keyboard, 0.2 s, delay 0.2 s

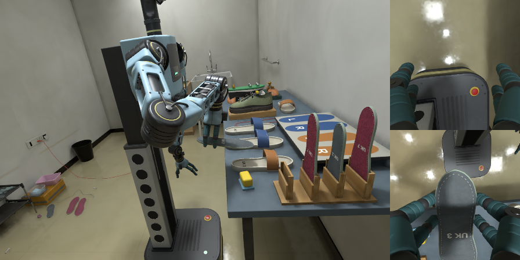R 16 348 753, -18 98 8, 18 -5 98, 51, tips 19 -32 131, 19 35 131, -19 34 131, -19 -32 131. L -164 785 1214, 18 96 22, 97 -14 -18, 112, tips 19 66 131, 19 -66 131, -19 -66 131, -19 66 131. Base. Camera 1281, -5 37 93, 99 14 0

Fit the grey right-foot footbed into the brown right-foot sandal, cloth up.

R> x15
